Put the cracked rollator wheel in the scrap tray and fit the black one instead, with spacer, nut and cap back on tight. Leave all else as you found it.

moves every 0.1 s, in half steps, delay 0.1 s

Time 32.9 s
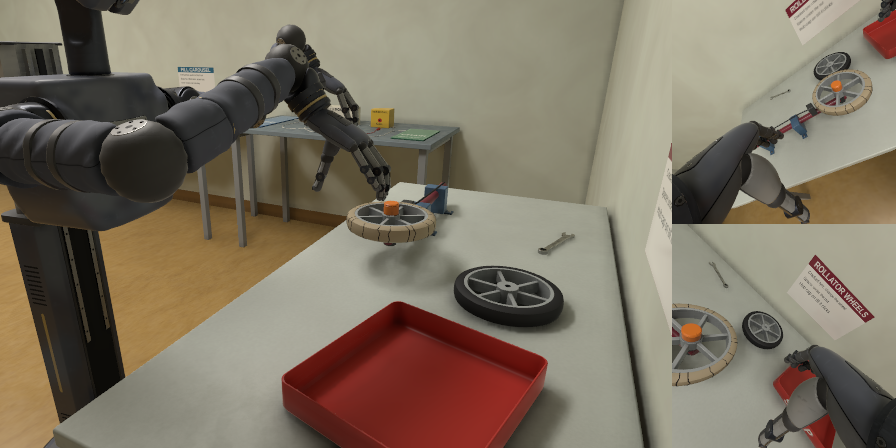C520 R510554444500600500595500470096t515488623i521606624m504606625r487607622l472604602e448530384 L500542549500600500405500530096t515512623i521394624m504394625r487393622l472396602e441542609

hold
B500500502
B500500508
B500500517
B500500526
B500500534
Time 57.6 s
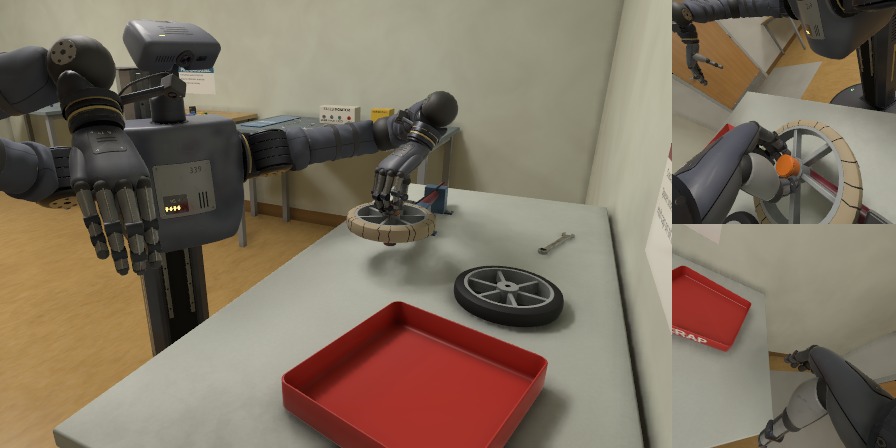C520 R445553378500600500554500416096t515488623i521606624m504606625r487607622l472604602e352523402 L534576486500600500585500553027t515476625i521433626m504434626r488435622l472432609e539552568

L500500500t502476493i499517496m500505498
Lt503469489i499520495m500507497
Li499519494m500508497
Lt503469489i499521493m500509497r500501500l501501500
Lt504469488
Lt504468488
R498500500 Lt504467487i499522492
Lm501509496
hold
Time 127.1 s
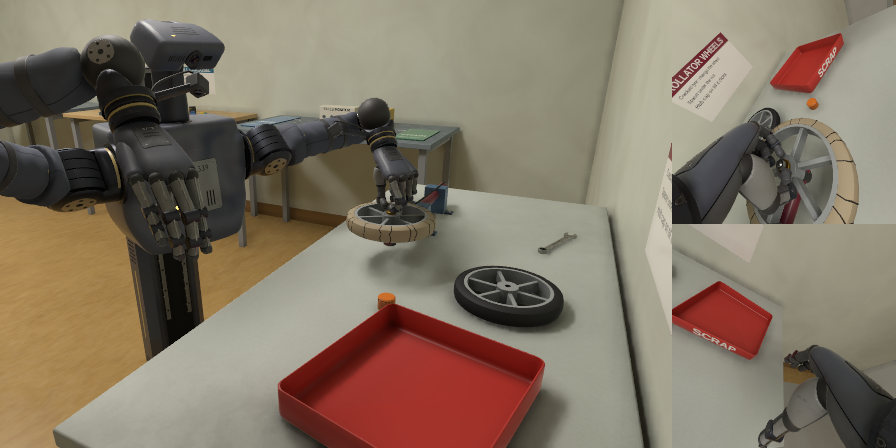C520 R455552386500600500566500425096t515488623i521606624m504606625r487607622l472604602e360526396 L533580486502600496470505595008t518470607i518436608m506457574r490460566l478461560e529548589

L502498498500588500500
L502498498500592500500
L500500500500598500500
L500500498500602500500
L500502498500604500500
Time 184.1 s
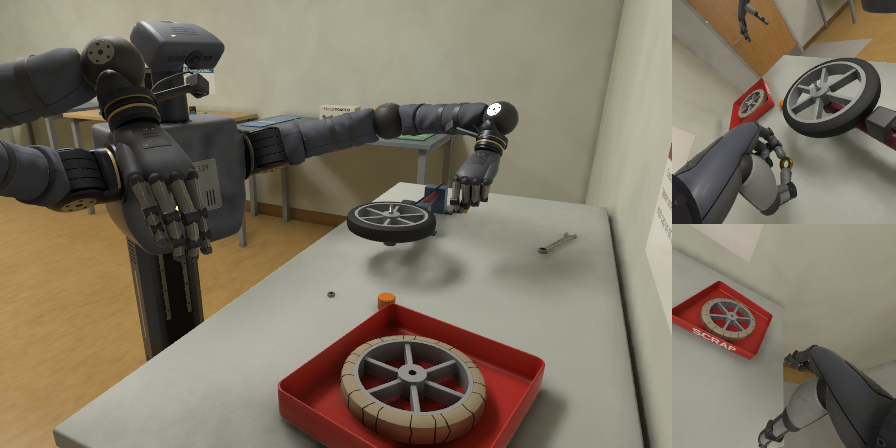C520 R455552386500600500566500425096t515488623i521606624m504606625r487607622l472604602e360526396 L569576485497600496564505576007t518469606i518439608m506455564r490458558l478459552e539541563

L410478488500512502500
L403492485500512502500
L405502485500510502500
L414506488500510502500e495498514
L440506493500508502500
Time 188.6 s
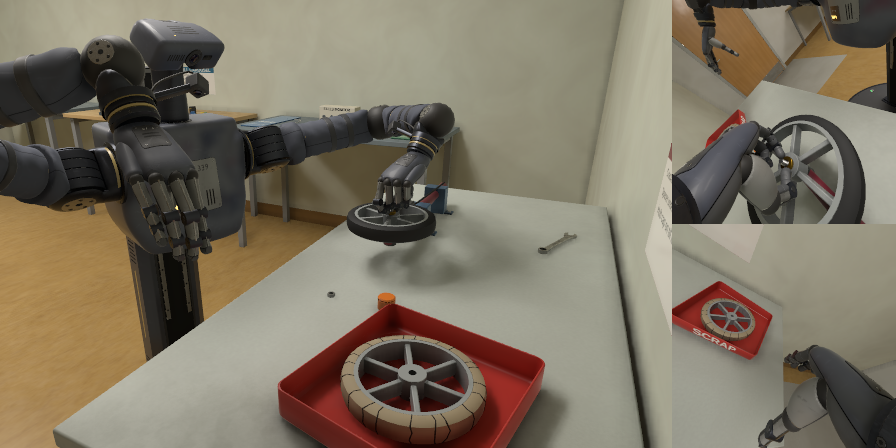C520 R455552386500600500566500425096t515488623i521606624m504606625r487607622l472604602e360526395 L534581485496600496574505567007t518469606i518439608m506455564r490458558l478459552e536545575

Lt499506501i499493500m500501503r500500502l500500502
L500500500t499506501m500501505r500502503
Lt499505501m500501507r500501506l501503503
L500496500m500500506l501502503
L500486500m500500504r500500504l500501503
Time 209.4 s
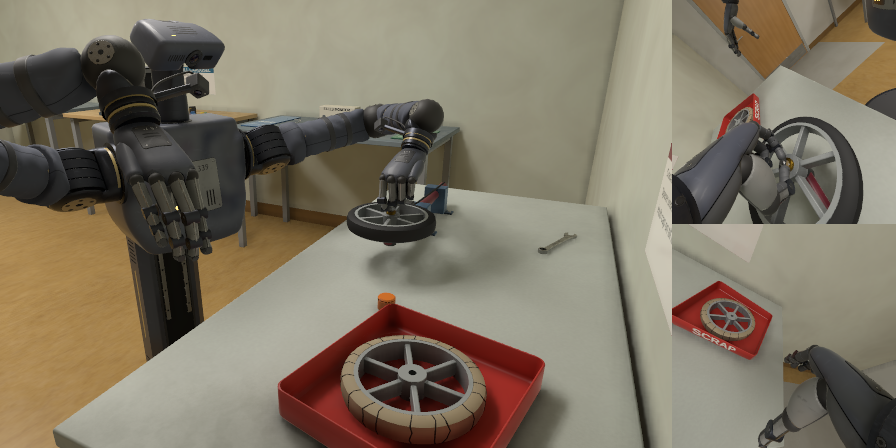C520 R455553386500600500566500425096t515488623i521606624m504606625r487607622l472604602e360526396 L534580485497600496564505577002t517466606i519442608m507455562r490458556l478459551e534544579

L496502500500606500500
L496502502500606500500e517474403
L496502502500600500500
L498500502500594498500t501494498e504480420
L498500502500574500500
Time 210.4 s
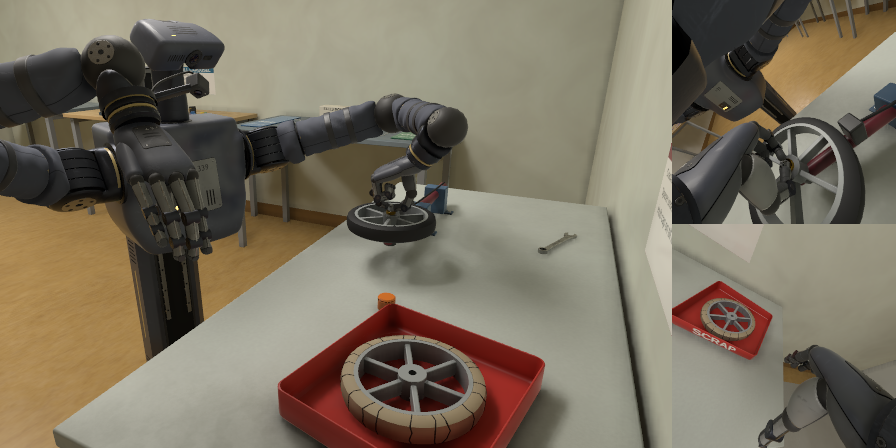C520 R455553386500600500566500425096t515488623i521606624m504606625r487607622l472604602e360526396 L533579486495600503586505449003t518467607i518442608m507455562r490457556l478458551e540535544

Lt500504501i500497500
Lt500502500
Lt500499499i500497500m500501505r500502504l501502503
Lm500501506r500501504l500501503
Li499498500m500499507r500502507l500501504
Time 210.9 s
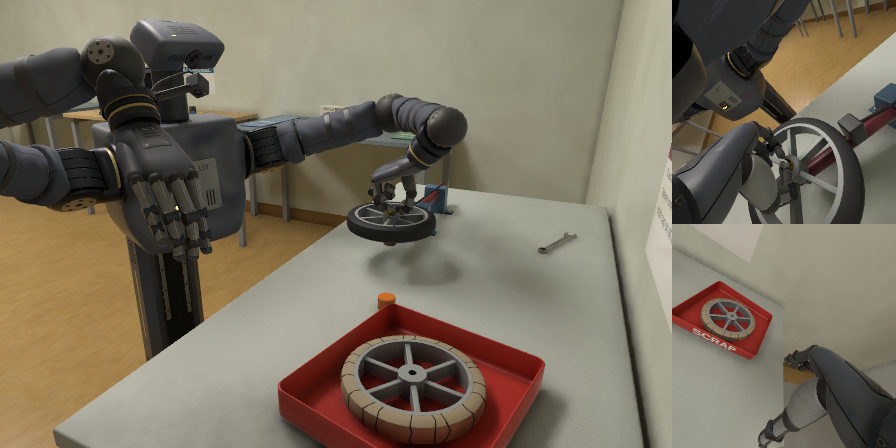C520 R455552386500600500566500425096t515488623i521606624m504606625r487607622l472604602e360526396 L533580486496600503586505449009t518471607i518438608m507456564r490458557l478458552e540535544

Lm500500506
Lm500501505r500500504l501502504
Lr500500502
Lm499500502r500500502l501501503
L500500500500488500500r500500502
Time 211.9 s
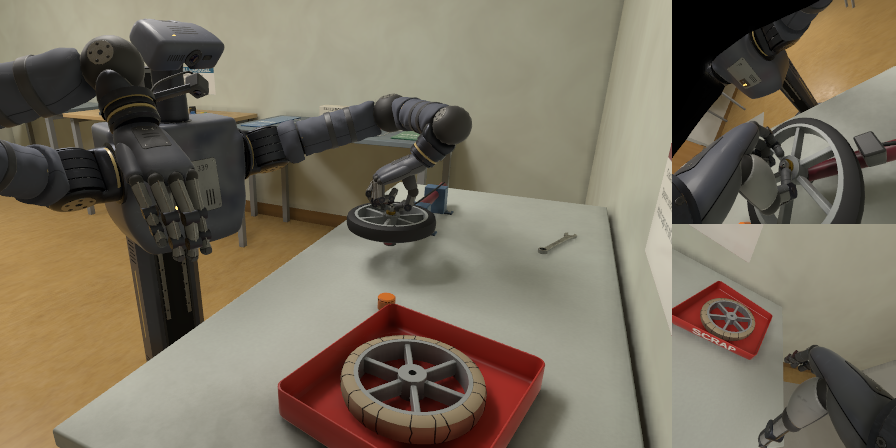C520 R455553386500600500566500425096t515488623i521606624m504606625r487607622l472604602e360526396 L533580486495600501599505486008t518470606i518436608m506457574r490460566l478461559e539536552

L500498502498396502500
L500498502500396502500
L500500502500396500500e470532593
L500500502498396498500
L498498502498400500500
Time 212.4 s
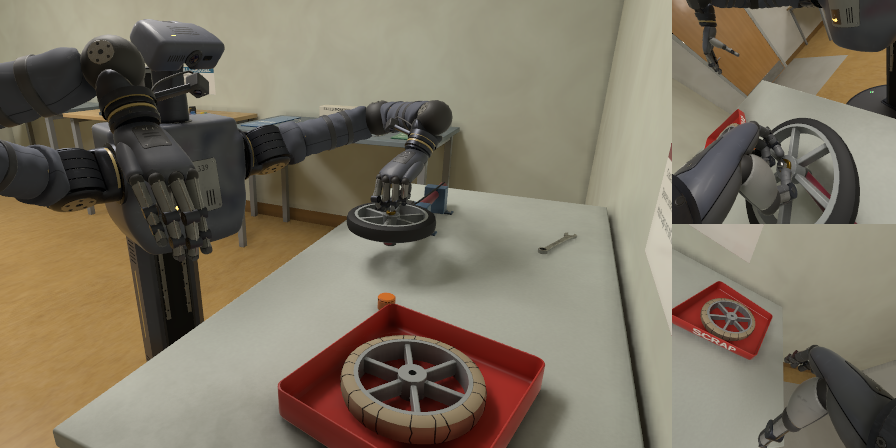C520 R455552386500600500566500425096t515488623i521606624m504606625r487607622l472604602e360525395 L533580486497600497558504581008t518470606i518436608m506457574r490460566l478461560e532545583

L498500502500404502500
L498500500500408500500
L498500500500410500500
L500498500500408500500
L502498500500408500500e507464480
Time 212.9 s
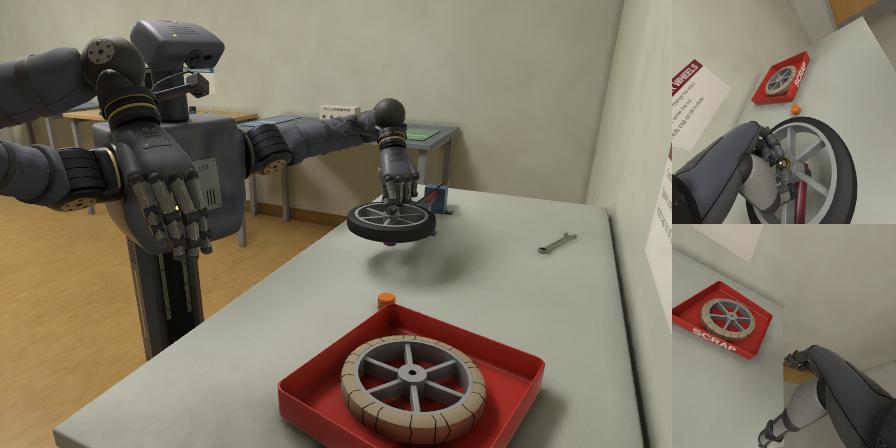C520 R455552386500600500566500425096t515488623i521606624m504606625r487607622l472604602e360526395 L533580486501600495482505598008t518470606i518436608m506457574r490460566l478461560e528550590

L502500500500406500500
L500498500500402500500e525438435
L500500500500398500500i500501500
L500502498500396500500e521416391
L500500498500394500500e508410382
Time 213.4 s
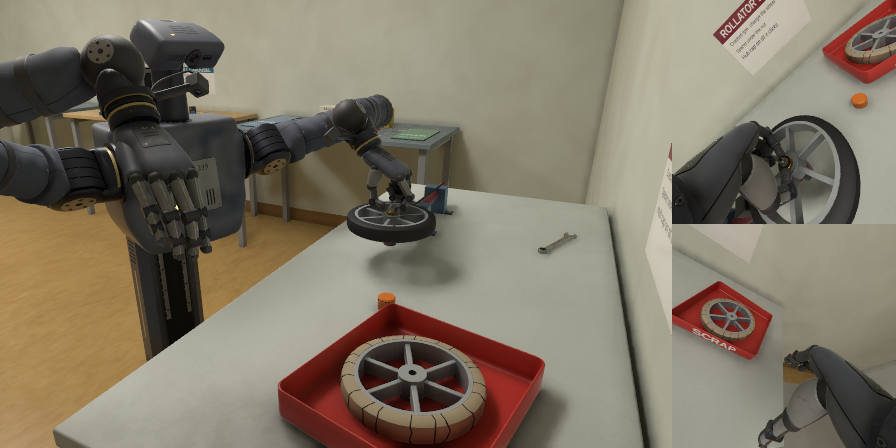C520 R455552386500600500566500425096t515488623i521606624m504606625r487607622l472604602e360525395 L533580487504600497411505545008t518470606i518436608m506457574r490460566l478461560e533537577

L500500500502398500500
L500500500502406500500e495448400
L500500500502428502500e489460427
L500500500500452502500t500497500i501504500
L500500500500476500500t500495500i501505500
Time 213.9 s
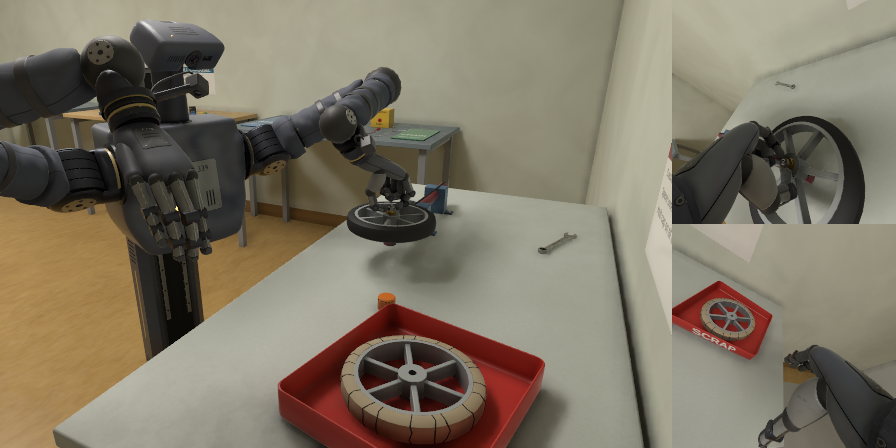C520 R455553386500600500566500425096t515488623i521606624m504606625r487607622l472604602e361526396 L533580487505600502408505461008t518469606i518436608m506457574r490460566l478461560e533519551

Li501505500
Li500505500
Lt500503500i500501500
Lt500500499i500503498m500500499r500500499l501500499
Lt500497498i501505497m501500497r500500497l501500497
Lt500495497i501506496
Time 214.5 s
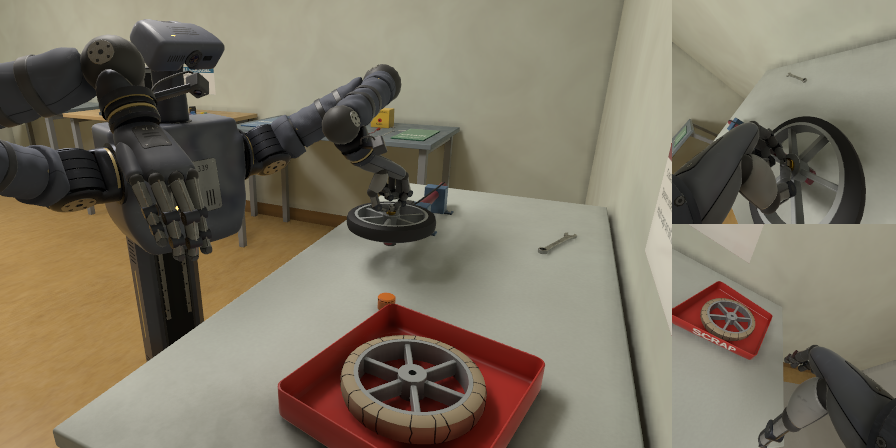C520 R455552386500600500566500425096t515488623i521606624m504606625r487607622l472604602e360526396 L533580487505600502413505451003t518467606i518441608m506457573r490460566l479461559e533518548

Li501505497m500500497r500500497l501500497
Lt500495498i501506497m500500497r500500497l501499497
Lm500500497
Lm500500497r500500497l500500498
Lm500500497l500500498
Lm500500497r500499497l500500498
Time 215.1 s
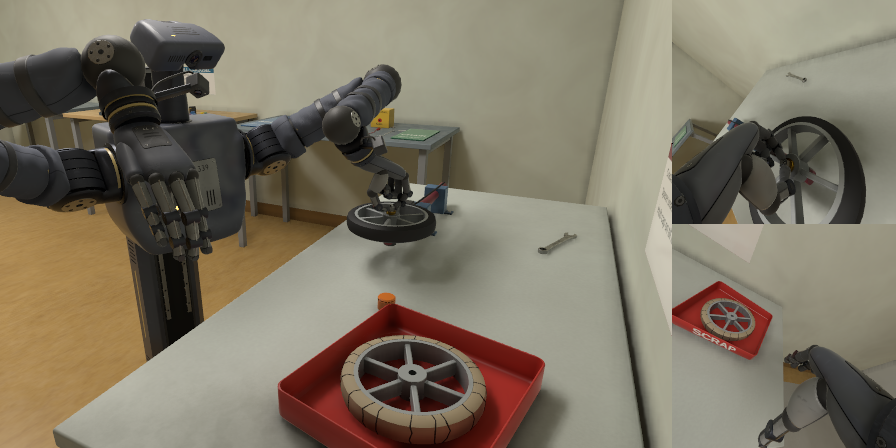C520 R455552386500600500566500425096t515488623i521606624m504606625r487607622l472604602e360526396 L534580487505600502413505451002t518466606i518442607m507456567r490460560l479460554e533518548

L498500500500512500500
L500500500500530500500m500499497r500499498l500499499
L500500500500558500500e502514552
L500500500500580500500
L500500500500594500500r500499499l500499499
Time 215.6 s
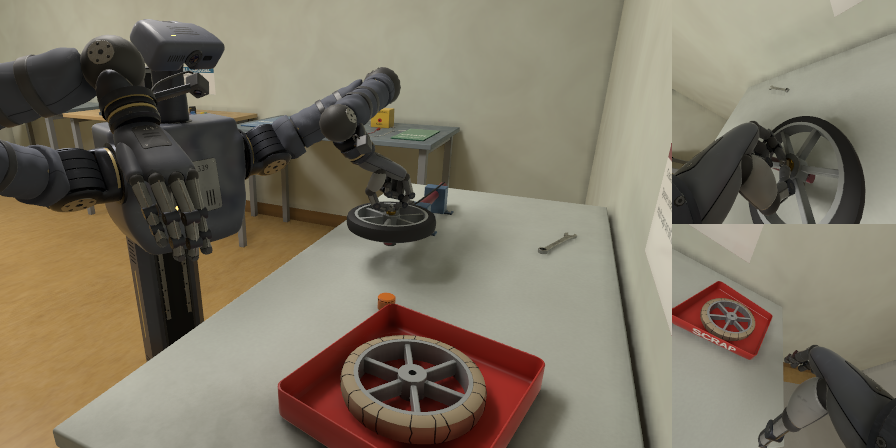C520 R455552386500600500566500425096t515488623i521606624m504606625r487607622l472604602e360526396 L534580487505600501402505481002t518466606i518442608m507455563r490459557l479459552e533520554

L500500500500602500500e497572614
L500500500500604500500
L500500500498602500500r499499499
L498500498498598500500
L498500498498596500500
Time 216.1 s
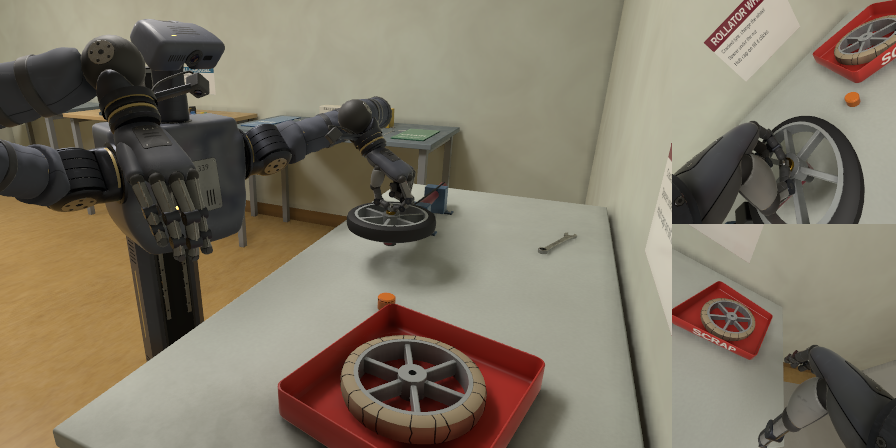C520 R455552386500600500566500425096t515488623i521606624m504606625r487607622l472604602e360526395 L534580486503600497427504569002t518465606i518442608m507455563r490457556l478459551e532540582

L498500498498592500500
L498500500498590500500
L498500500500588500500
L498500500500590500500
L498500500500592500500
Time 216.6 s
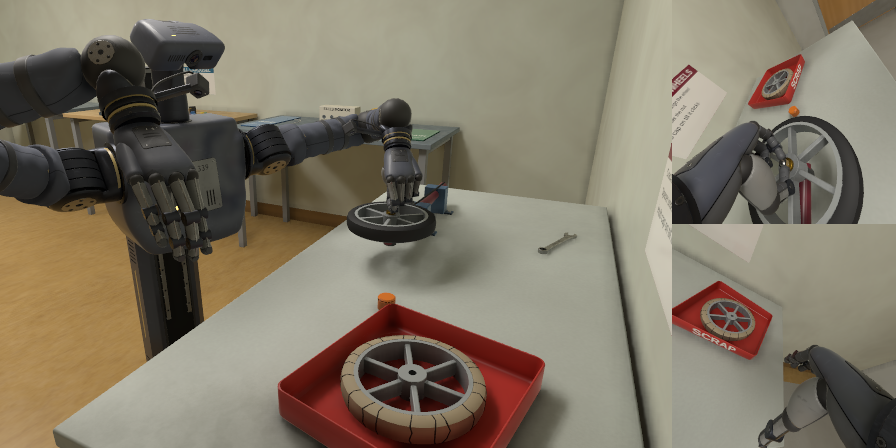C520 R455553386500600500566500425096t515488623i521606624m504606625r487607622l472604602e360526396 L534580486500600495505505600002t517465606i518442608m507455563r489457556l478458551e529550589

L498500500500596500500
L496500500500602502500e529462431
L496500500500606502500
L496500500500606500500
L496500500500604500500e525472401
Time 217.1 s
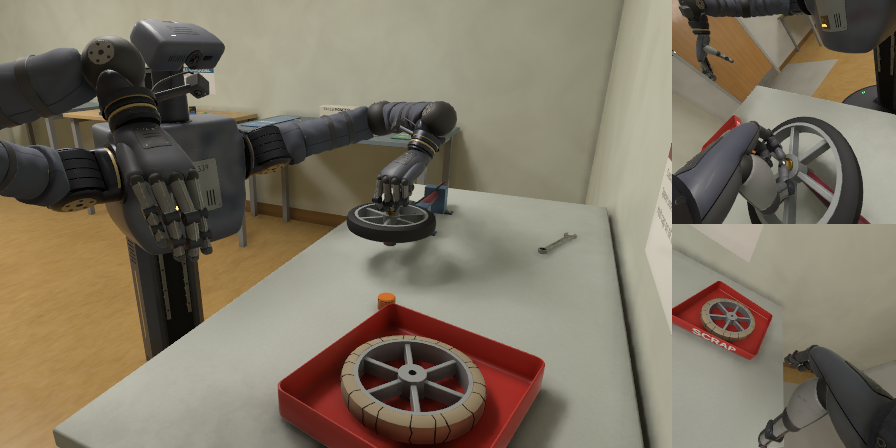C520 R455553386500600500566500425096t515488623i521606624m504606625r487607622l472604602e360526396 L533580485495600498589505545002t517466606i518442608m507455563r489457556l478458551e537541568

L496500502500604500500
L496500502500602500500e508474410
L498500502500594500500
L498498502500574498500e499484442
L498500502500550498500t501495498i501505498
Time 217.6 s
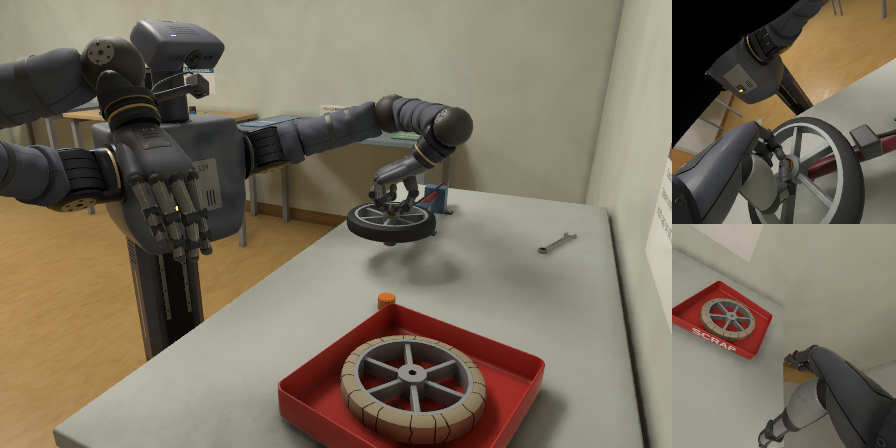C520 R455553386500600500566500425096t515488623i521606624m504606625r487607622l472604602e360526396 L533580485494600502593506464002t517466606i518443607m507455563r489457556l478458551e540536549

L498500502500526498500t500498499i500502499
Lt500501500i500499500
Lt500502500i500498500
Lt500504501i500497500
Li500497500
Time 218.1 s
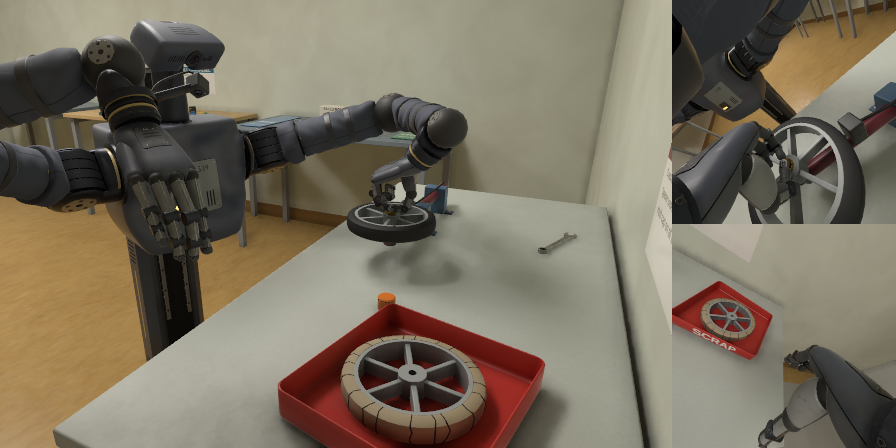C520 R455552386500600500566500425096t515488623i521606624m504606625r487607622l472604602e361526396 L533580486495600503586505449005t518468606i518441608m507455563r489457556l478458551e539535544

Lt500502500
Lt500501499
hold
Lt500499500i500498500m500501505r500501504l501502502
Lm500500506l501502505
Lm500500506r501503504l501502505
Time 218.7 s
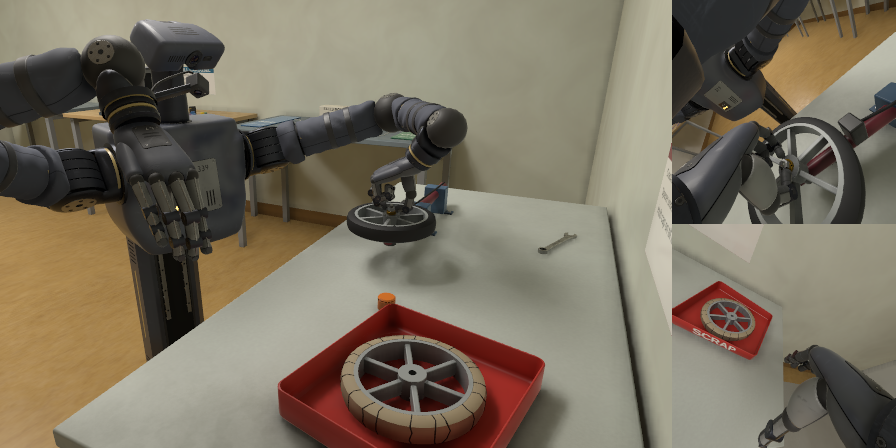C520 R455552386500600500566500425096t515488623i521606624m504606625r487607622l472604602e361526396 L533580486496600503586505449009t518471606i518438608m507456564r490458557l478459551e539535544

Lm500500506r500501505
Lm500501505r500501505l500500502
L500500500500488500500r500499503l500500502
L500500500500472500500m500500502r500500502
L500500502500446500500i499500500l500500502e500504542
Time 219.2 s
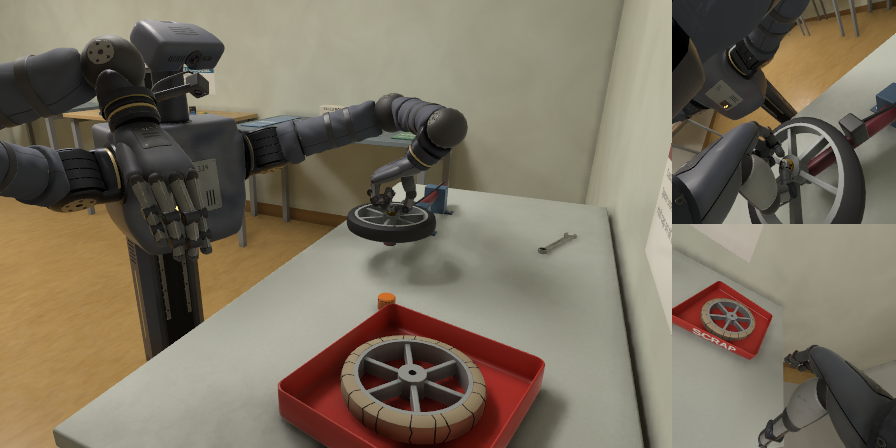C520 R455553386500600500566500425096t515488623i521606624m504606625r487607622l472604602e361526396 L533580486496600503588505452008t518470606i518437608m507457573r490460565l479461557e539535544

L502500502500422500500
L502500504498406500500r500500501e492510586
L500500504498398500500
L500498504500396500500
L500498502500396500500
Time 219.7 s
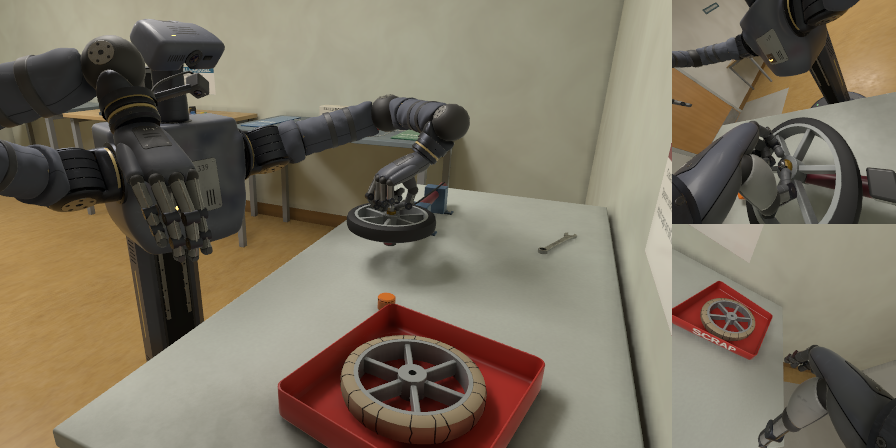C520 R455553386500600500566500425096t515488623i521606624m504606625r487607622l472604602e360526395 L533580486496600499594504534008t517469606i518436608m507457574r490460566l478461559e537539568

L500500502498394500500e467532597
L500500502498394500500
L498498502498400500500
L498498502498406500500
L498498500498408500500
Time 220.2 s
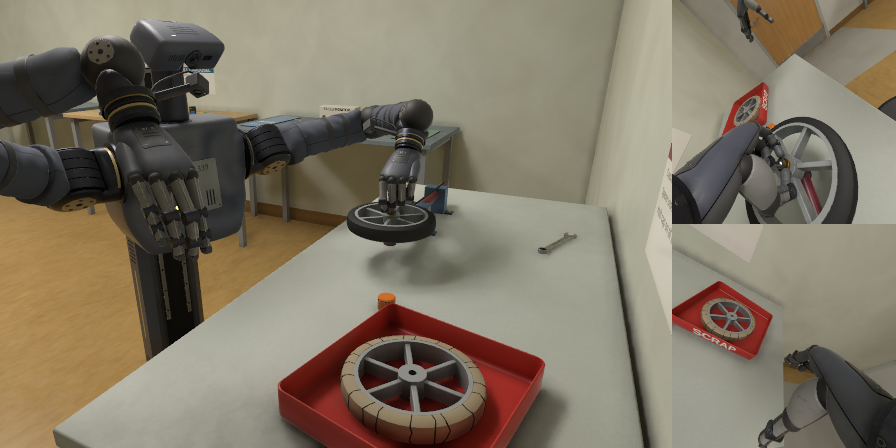C520 R455552386500600500566500425096t515488623i521606624m504606625r487607622l472604602e360526396 L533580486499600496533504594008t518470606i518436608m507457574r490460566l478461559e531547586

L500500500500408502500
L500500500500408502500
L500500500500408500500e509468478
L500500500500408500500
L500498500500402500500
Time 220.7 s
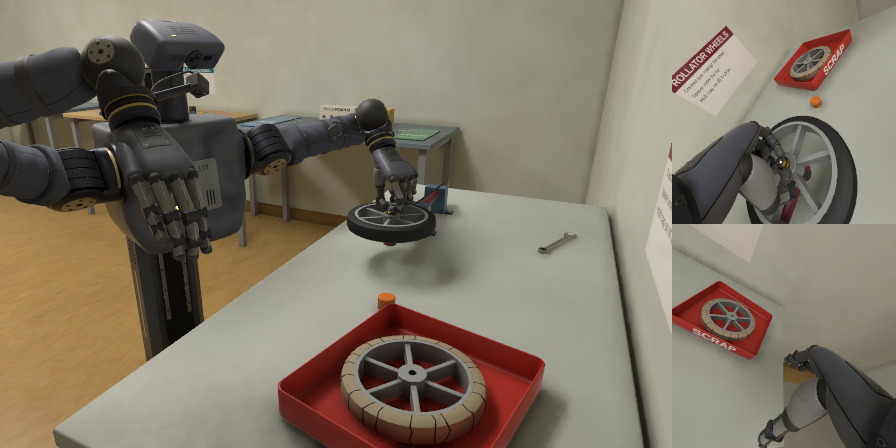C520 R455552386500600500566500425096t515488623i521606624m504606625r487607622l472604602e360525396 L533580487503600496442505581008t518470606i518436608m507456574r490460566l478461559e530545586

L502500500500398500500
L500500498500396500500
L500500498502394500500e512414382
L500500500502398500500
L500500500500406500500e495448402
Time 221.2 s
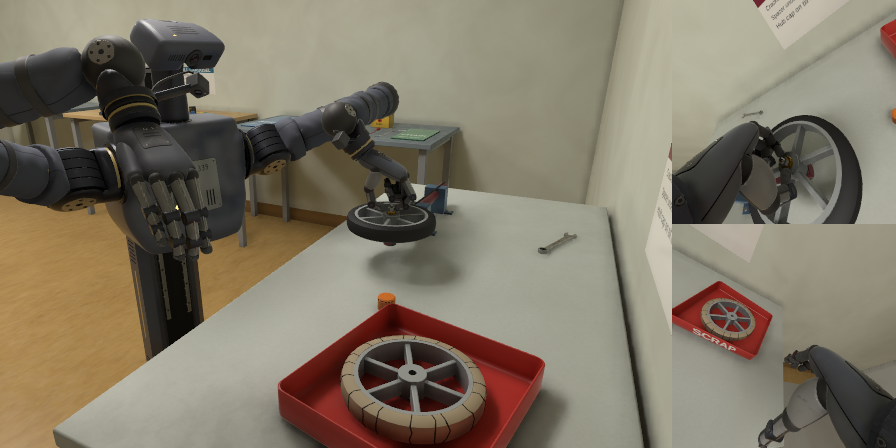C520 R455552386500600500566500425096t515488623i521606624m504606625r487607622l472604602e360526396 L533580487505600499400505507008t518470606i518436608m507456574r490460566l478461559e534527564

L500500500500428502500e489458429
L500500500502452502500t500497500i500503500
L500500500502476500500t500495500i501505500
Li501505500
Li501505500
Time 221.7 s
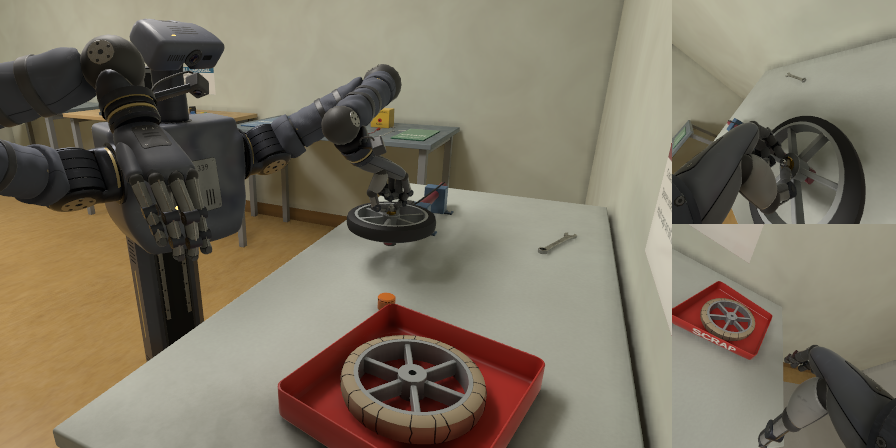C520 R455552386500600500566500425096t515488623i521606624m504606625r487607622l472604602e360526396 L533580487505600503413506451005t518467606i518439608m507456574r490460566l478461559e533518548

Lt500502499i500501499
Lt500500498i500502498m500500499r500500499
Lt501497498i501504497m500500497r500500497l501499498
Lt501495498i501506497
Lm500500497r500500497l501499497
Lt500495498i501506498m500500497r500500497
Lm500500497r500500497l500500498
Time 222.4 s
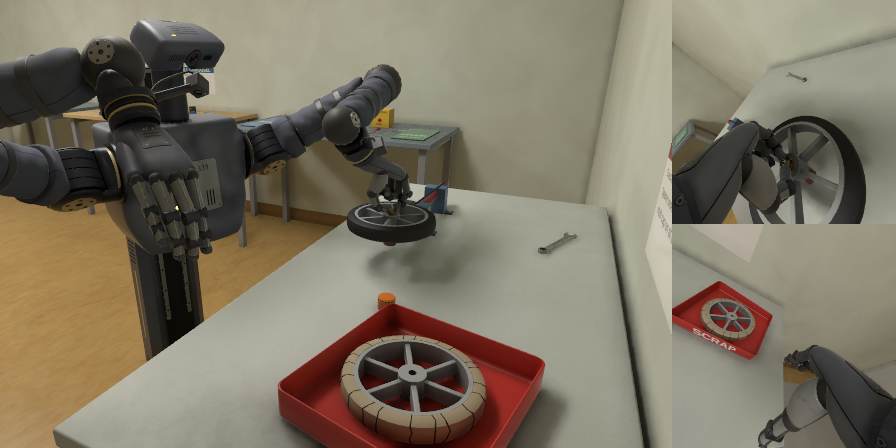C520 R455552386500600500566500425096t515488623i521606624m504606625r487607622l472604602e360526395 L533580487505600503413506451002t518466606i518442607m507456571r490460563l479460556e533518548

Lm500500497r500500497l500500498
Lm500500497r500500497l500500498
hold
L500500500500514500500m500500497r500499497l500499498
L500500500500530500500
